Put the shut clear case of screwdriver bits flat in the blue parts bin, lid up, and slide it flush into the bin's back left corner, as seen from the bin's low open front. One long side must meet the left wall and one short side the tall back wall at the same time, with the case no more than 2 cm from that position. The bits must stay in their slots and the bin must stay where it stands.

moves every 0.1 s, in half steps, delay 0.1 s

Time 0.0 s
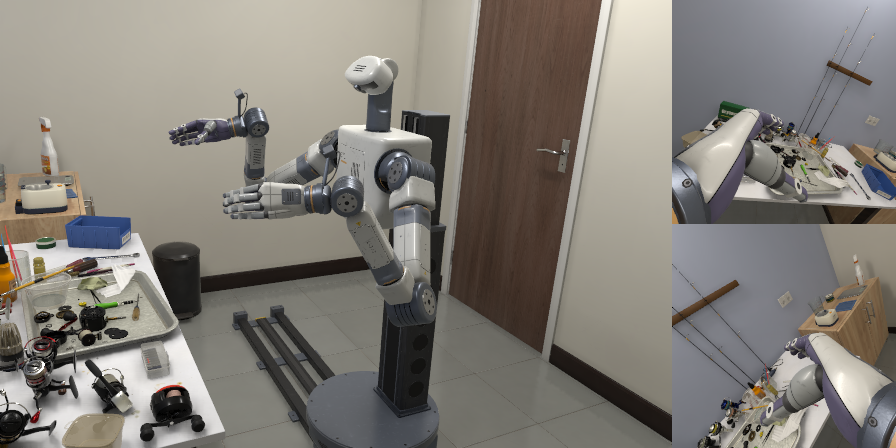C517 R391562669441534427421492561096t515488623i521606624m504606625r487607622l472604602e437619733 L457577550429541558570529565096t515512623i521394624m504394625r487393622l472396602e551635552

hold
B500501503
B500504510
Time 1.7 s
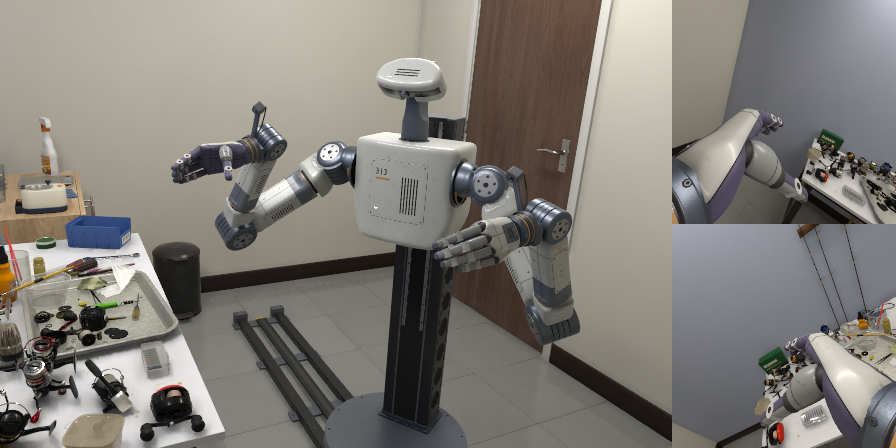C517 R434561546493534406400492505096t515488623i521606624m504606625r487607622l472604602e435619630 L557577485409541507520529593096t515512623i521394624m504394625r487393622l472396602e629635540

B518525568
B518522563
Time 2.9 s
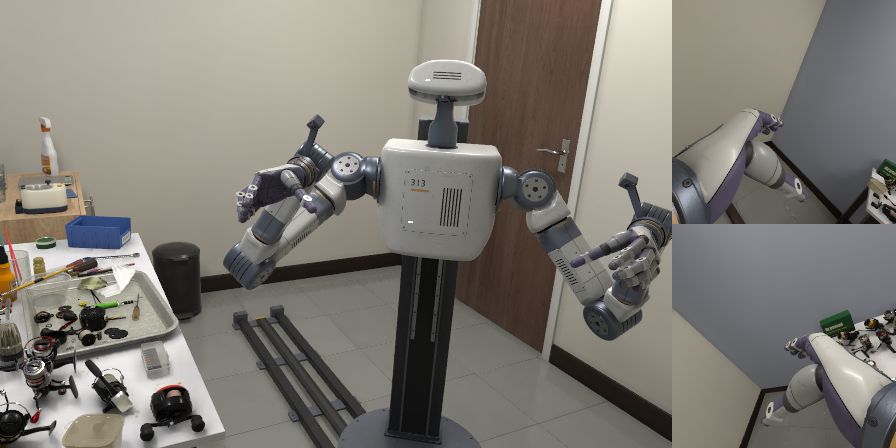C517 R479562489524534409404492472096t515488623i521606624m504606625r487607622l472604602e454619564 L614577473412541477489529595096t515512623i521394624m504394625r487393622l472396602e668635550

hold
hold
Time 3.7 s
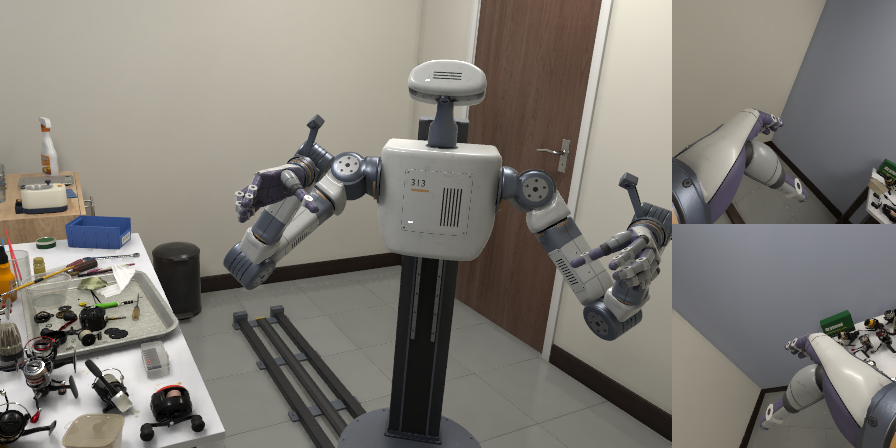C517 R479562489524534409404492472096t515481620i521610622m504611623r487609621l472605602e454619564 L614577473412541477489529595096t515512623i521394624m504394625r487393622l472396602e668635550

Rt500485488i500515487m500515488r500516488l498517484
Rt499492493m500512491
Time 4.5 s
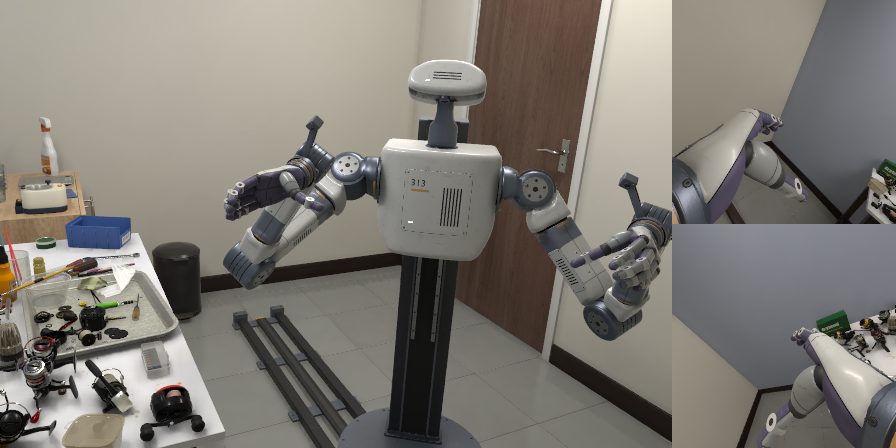C517 R477563490521536409403494475096t515470612i521624612m504626613r487625610l471618592e454619564 L614577473412541477489529595096t515512623i521394624m504394625r487393622l472396602e668635550

R438556537524534492500i500495503
R442554534524534492500t500500499m500496503l500499501e479494525
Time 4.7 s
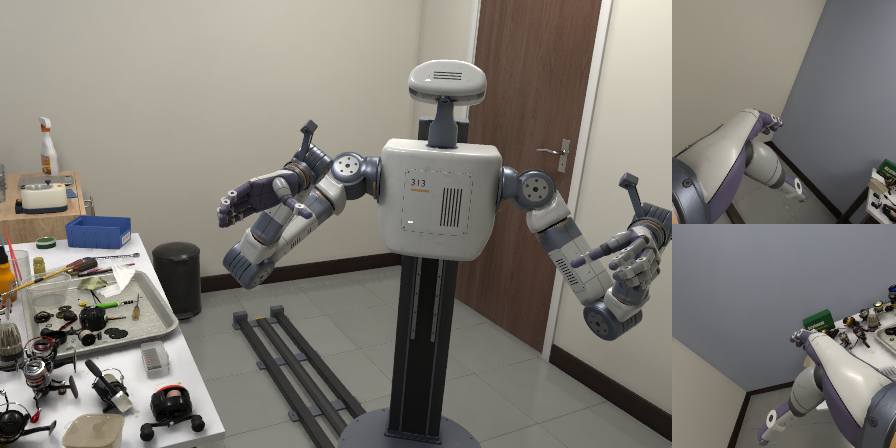C517 R471569494513542410401498485096t515472614i521621614m504622615r487623612l472617592e454619566 L614577473412541477489529595096t515512623i521394624m504394625r487393622l472396602e668635550

R456542524519526493500t500502501i500499501m500498501e451464540
R463534521515522495500t500501501e415418566
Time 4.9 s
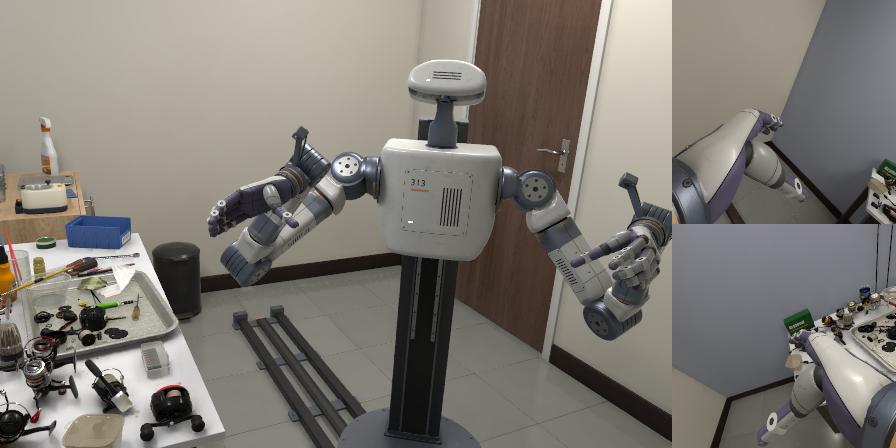C517 R465575497504549413400502497096t515472613i521619615m504620617r487621613l472616593e452619569 L614577473412541477489529595096t515512623i521394624m504394625r487393622l472396602e668635550

R462534523515522495500t500497498e409394575
R450546530519528493500t500501501e420376580
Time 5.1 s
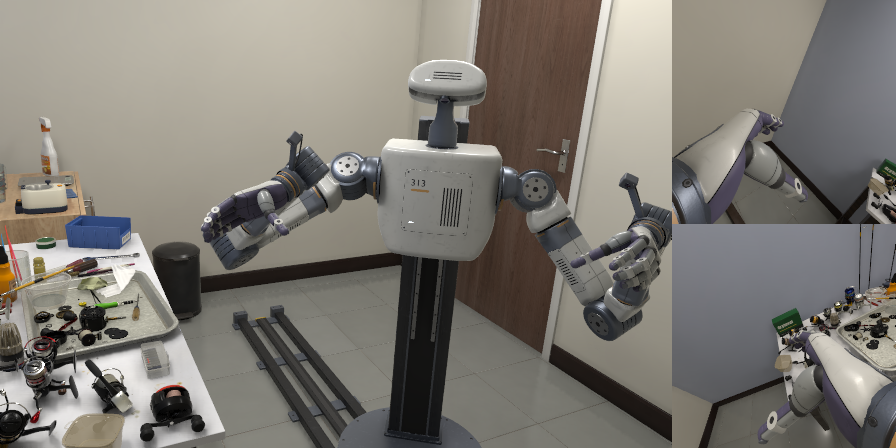C517 R461579500498553415400504505096t515473615i521619615m504619617r487621613l472616593e443611576 L614577472412541477489529595096t515512623i521394624m504394625r487393622l472396602e668635550

R434560536526536488500t500513506i500491504m500495502e436366578
R423568543529542488500t500503502i500500501m500501500e458378566
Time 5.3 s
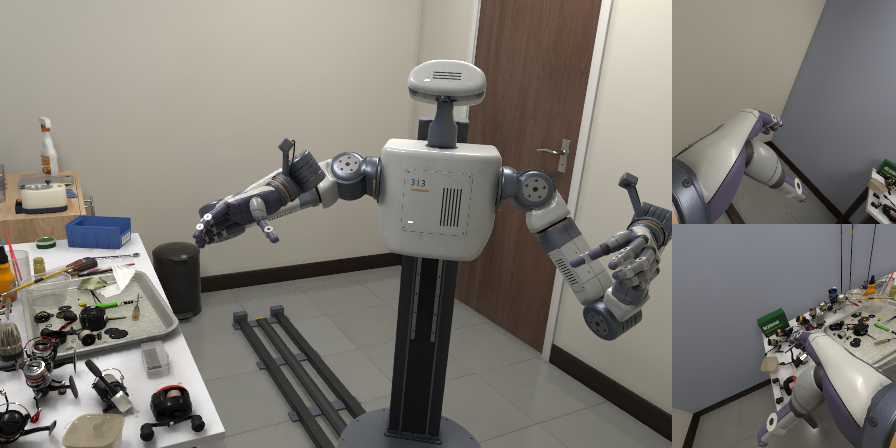C517 R455584503490559420402506517096t515472614i521619616m504619617r487621613l472616593e434599584 L614577473412541477489529595096t515512623i521394624m504394625r487393622l472396602e668635550

R420572546529544488500t500508503i500494502m500497501e475404550
R423572543529544488500t500495497i500504498m500503499e487428532
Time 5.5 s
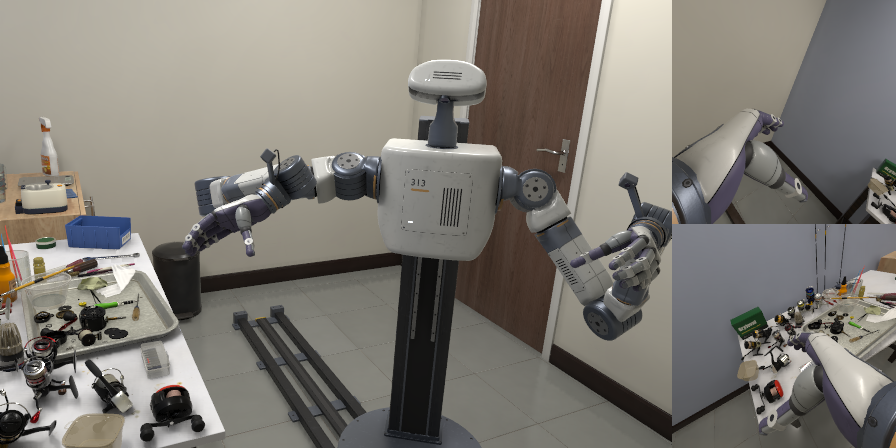C517 R446592508481568429406508533096t515479617i521616618m504618618r487621613l472616593e429585592 L614577473412541477489529595096t515512623i521394624m504394625r487393622l472396602e668635550

R425570540531542489500i500503498e494446517 Le499500502
R429568537531540489500e498456506 Le497500501
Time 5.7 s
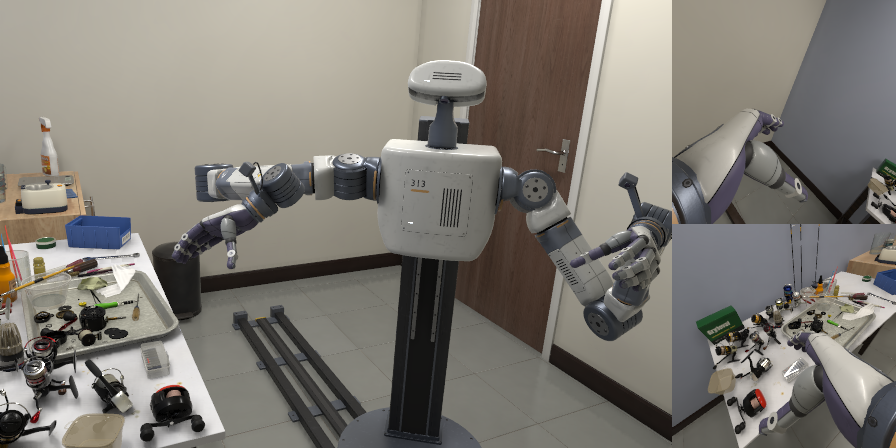C517 R437600513473576440413508549096t516478617i521616617m504618617r487621613l472616593e428577595 L614577473412541477489529595096t515512623i521394624m504394625r487393622l472396602e668635549

R430568536529542488500e500464496 Le497502498
R430566536529542488500e503474488
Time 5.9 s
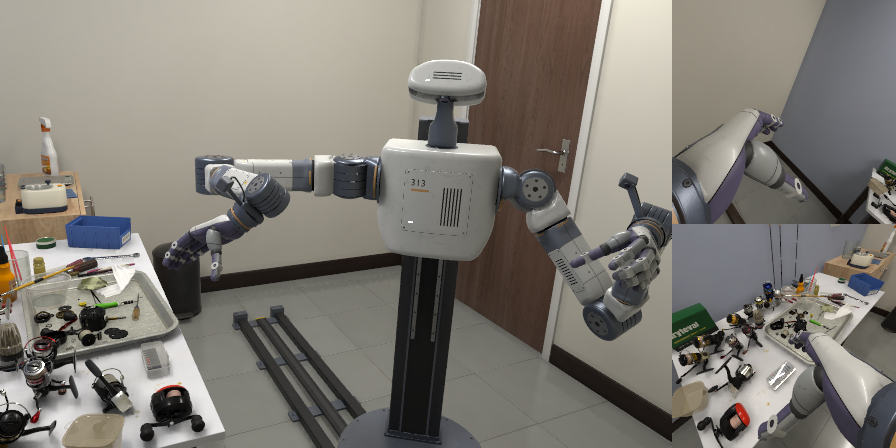C517 R429608518469583453422505562096t516475615i521619616m504620617r487621613l472616593e428573596 L614577473412541477489529595096t515512623i521394624m504394625r487393622l472396602e668635550

R435566534527536491500e503492488
R439568532524532492500
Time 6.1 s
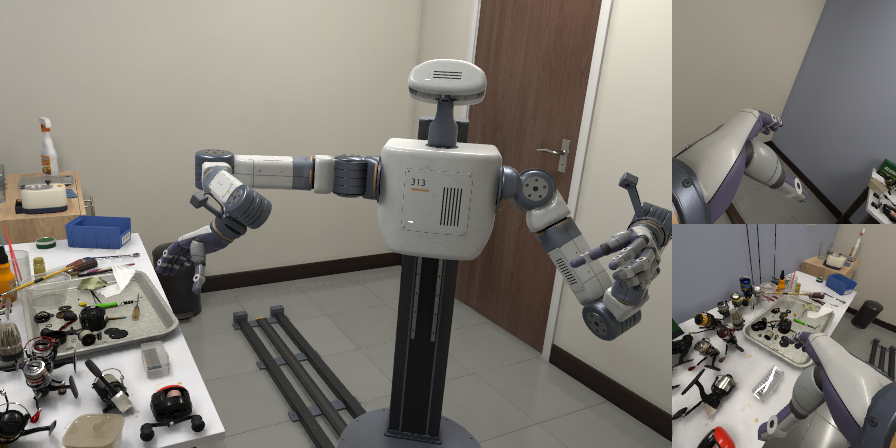C517 R422615522466588467432502574096t516475615i521619616m504620617r487621613l472616593e428570595 L614577473412541477489529595096t515512623i521394624m504394625r487393622l472396602e667635550

R440566530523532491500
R445560526522530492500
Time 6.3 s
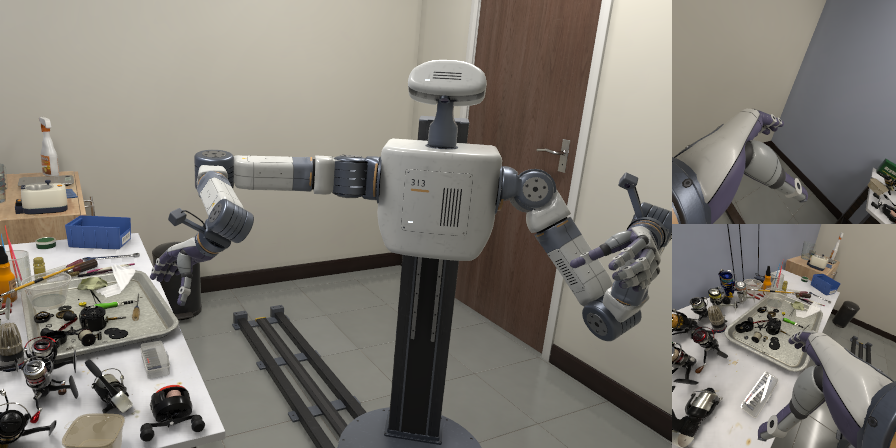C517 R415622526466592479442497581096t516475615i521619616m504620617r487621613l472616593e428570594 L614577473412541477489529595096t515512623i521394624m504394625r487393622l472396602e668635549

R459546519518524495500e502504478
R474530512512516496500e501500479
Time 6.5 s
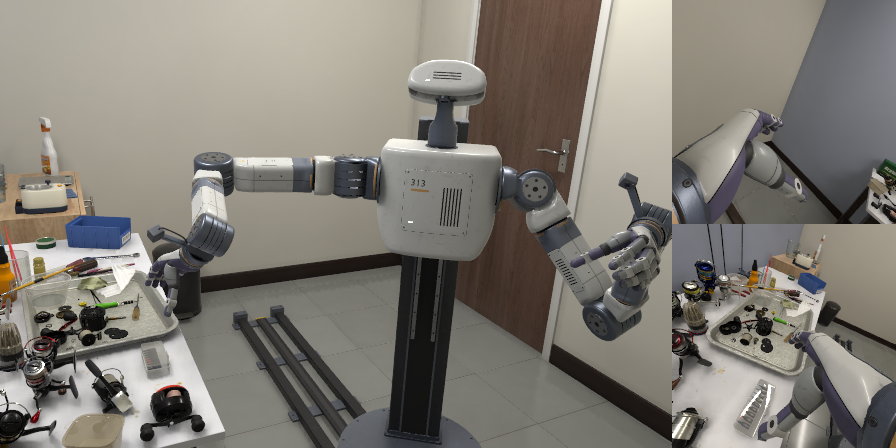C517 R409629529467594490451492587096t516475615i521619616m504620617r487621613l472616593e428572592 L614577473412541477489529595096t515512623i521394624m504394625r487393622l472396602e668635549

R487514506e500500493
R496506502e500502500
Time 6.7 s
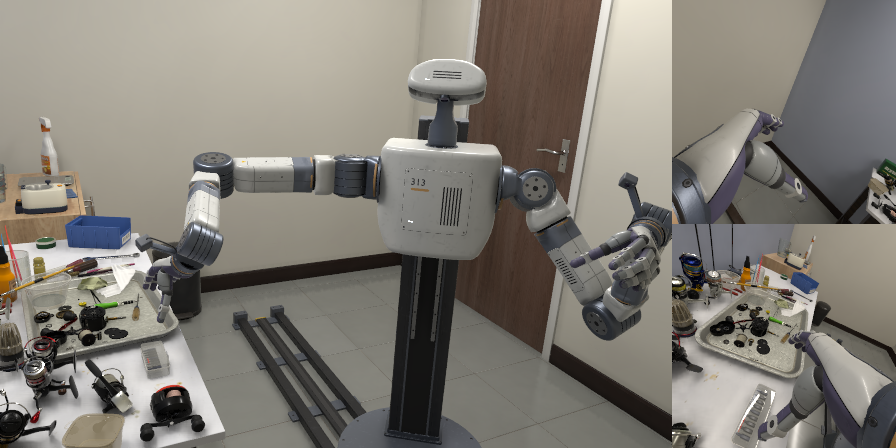C517 R407631530468595495455490589096t516475615i521619616m504620617r487621613l472616593e429571589 L614577473412541477489529595096t515512623i521394624m504394625r487393622l472396602e667635550

R499500502500500500500e499500502
R500500500e500498500
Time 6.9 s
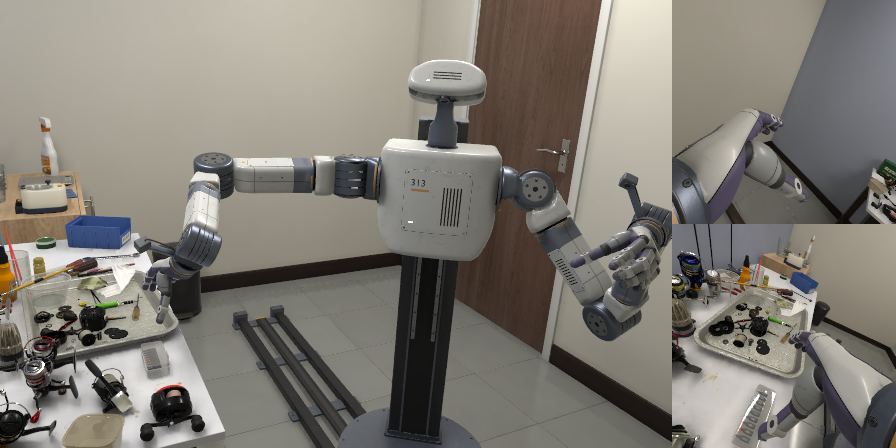C517 R407632531468595495455490589096t516475615i521619616m504620617r487621613l472616593e429572589 L614577473412541477489529595096t515512623i521394624m504394625r487393622l472396602e668635549

hold
hold
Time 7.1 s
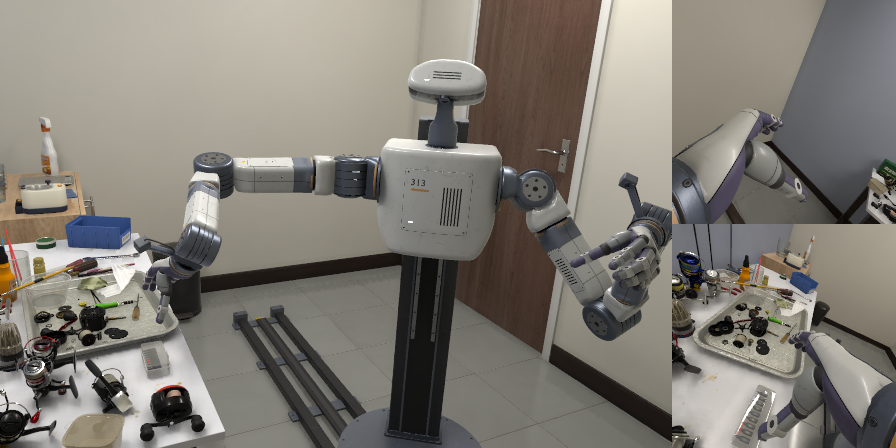C517 R407631531468595495455490589096t516475615i521619616m504620617r487621613l472616593e429572589 L614577473412541477489529595096t515512623i521394624m504394625r487393622l472396602e668635549

R501514487500502496500
R501532472500502488500
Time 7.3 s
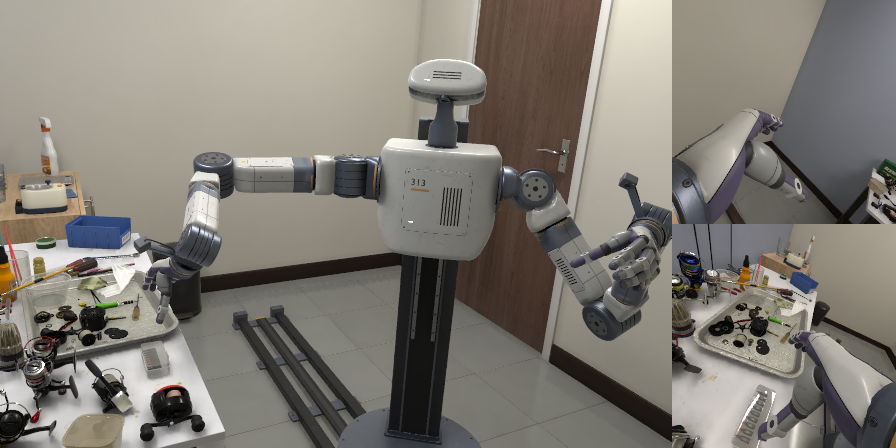C517 R407632530468595495455490589096t516475615i521619616m504620617r487621613l472616593e429572589 L614577473412541477489529595096t515512623i521394624m504394625r487393622l472396602e667635550

R500546460502502482500
R500554455503502481500
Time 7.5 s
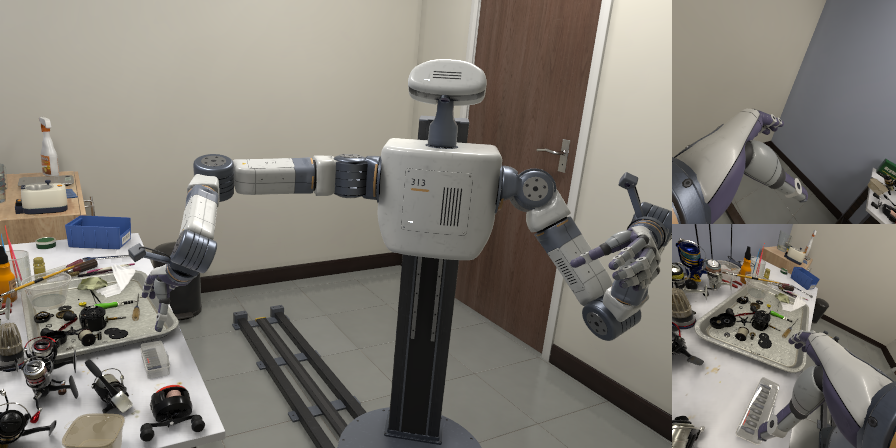C517 R407636527473596496455492589096t516475615i521619616m504620617r487621613l472616593e429572586 L614577473412541477489529595096t515512623i521394624m504394625r487393622l472396602e667635550

R503556466501502487500
R503552481500500493500
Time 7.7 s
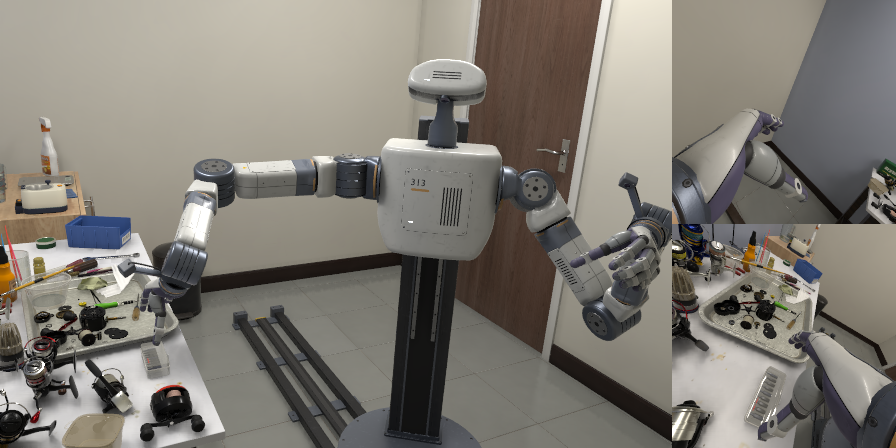C517 R408642522480598497456494589096t516475615i521619616m504620617r487621613l472616593e431574580 L614577473412541477489529595096t515512623i521394624m504394625r487393622l472396602e667635550

R500550493
R498548499e505512484
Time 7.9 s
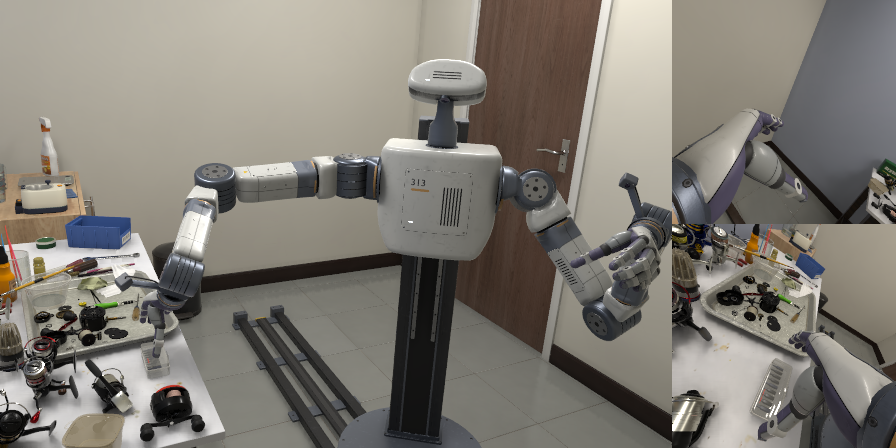C517 R408648520482598497456495589096t516475615i521619616m504620617r487621613l472616593e432576577 L614577473412541477489529595096t515512623i521394624m504394625r487393622l472396602e668635550

R500544500
R500534500
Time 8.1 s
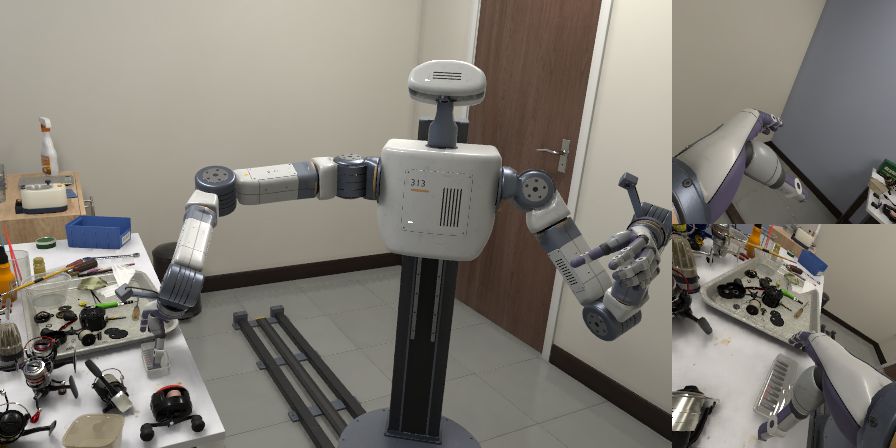C517 R408653521482598497455495589096t516475615i521619616m504620617r487621613l472616593e433578575 L614577473412541477489529595096t515512623i521394624m504394625r487393622l472396602e668635549

R500520500
hold
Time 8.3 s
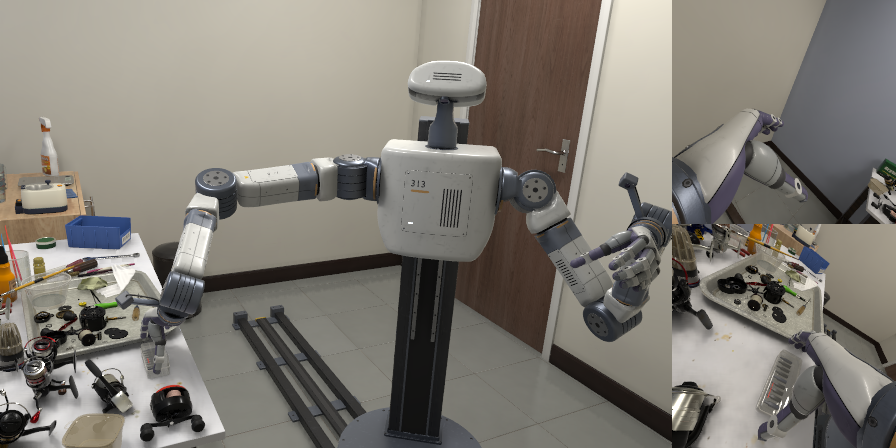C517 R408656520482598497456495589096t516475615i521619616m504620617r487621613l472616593e433579574 L614577472412541477489529595096t515512623i521394624m504394625r487393622l472396602e668635549

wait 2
Rt503501502i501497502m500496503r499495503l497497503
Rt504509506m500492503r499492504
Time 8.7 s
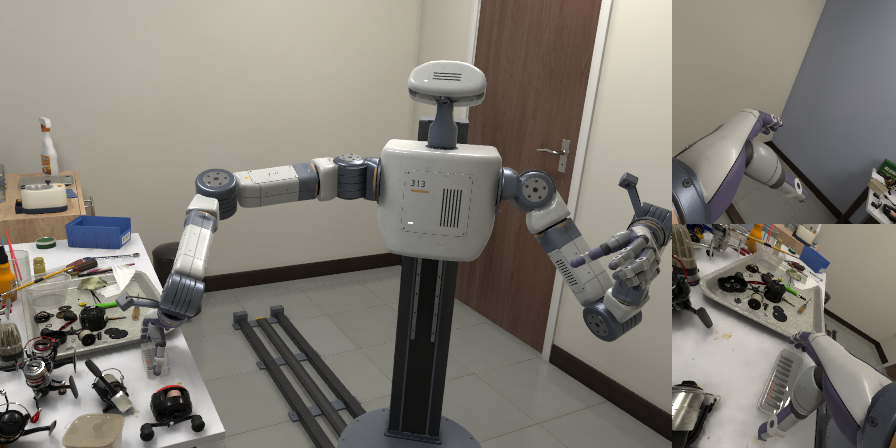C517 R408657520482598497455495589096t516475615i521619616m504620617r487621613l472616593e433579574 L614577473412541477489529595096t515512623i521394624m504394625r487393622l472396602e668635549

Ri501497502m500491502r499492503
Rt500511505i500497502m500491502r500492503l500497503
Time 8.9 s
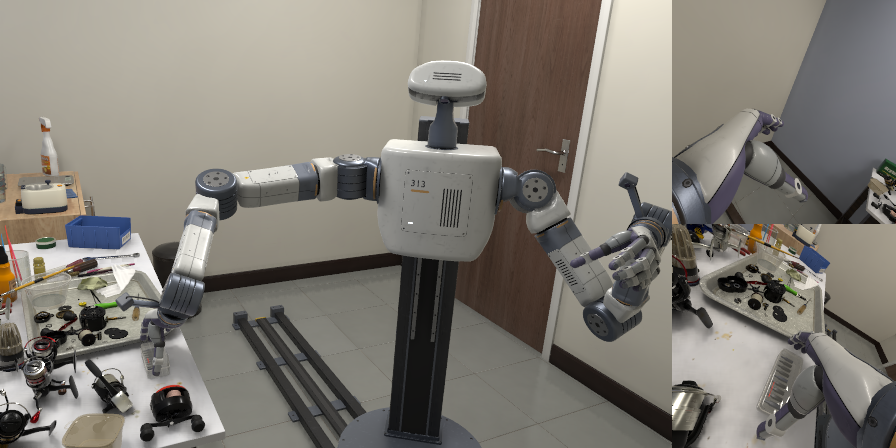C517 R408657520482598497455495589096t518477617i522617617m504616619r487616616l469614595e433579574 L614577473412541477489529595096t515512623i521394624m504394625r487393622l472396602e668635549

Rt496511504i500497502m500493502r501491503l501496503
Rt494509503i500497502m500494502r501492502l501496503
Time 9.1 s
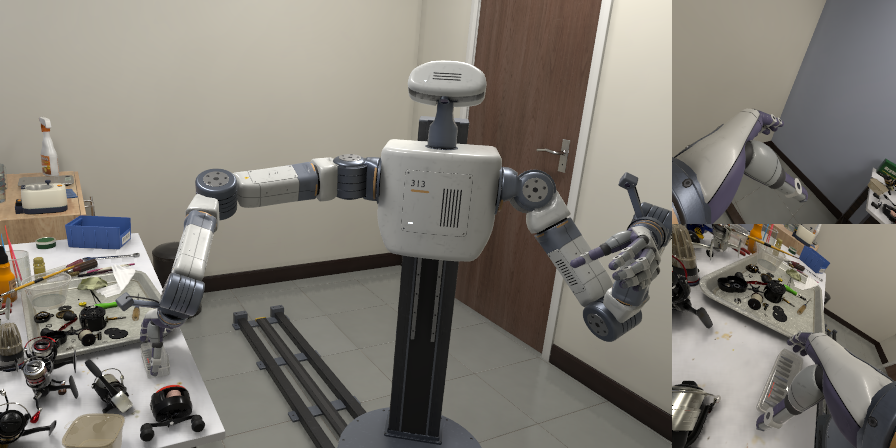C517 R408657520482598497455495589096t519484621i522616618m504610620r486611617l469613596e433579574 L614577473412541477489529595096t515512623i521394624m504394625r487393622l472396602e668635549

Rt493506501i500497502m500494502r501492502
Rt492503500i500497502m500493502r500493502
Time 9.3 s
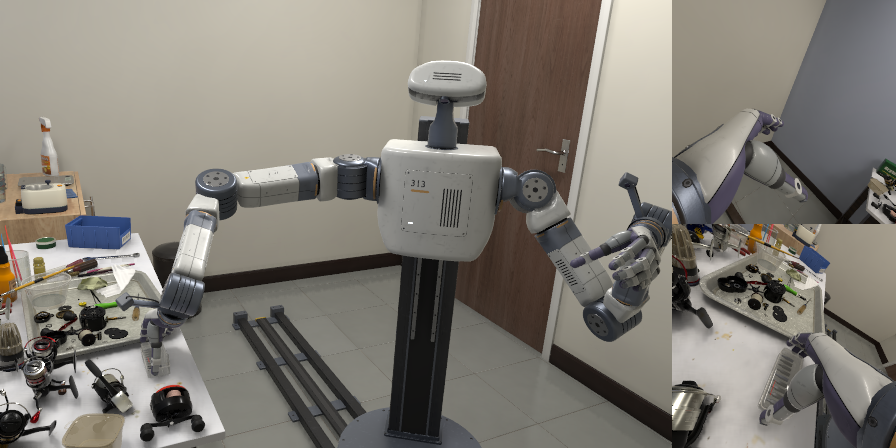C517 R408657520482598497455495589096t516489623i522614619m504607621r487606619l470609600e433579574 L614577473412541477489529595096t515512623i521394624m504394625r487393622l472396602e668635549

Rt490503499i500497502r500493502
Rt492508500i500497502r500492502
